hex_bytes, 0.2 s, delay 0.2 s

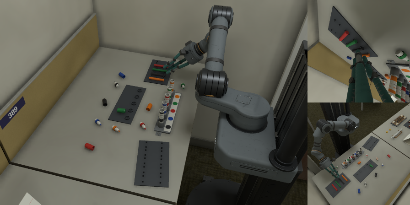R 105 897 1287, -70 70 14, 68 72 -16, 24. Base. Camera 1705, 2 66 75, 100 -3 0

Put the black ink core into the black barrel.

800800800800800800D07800800800
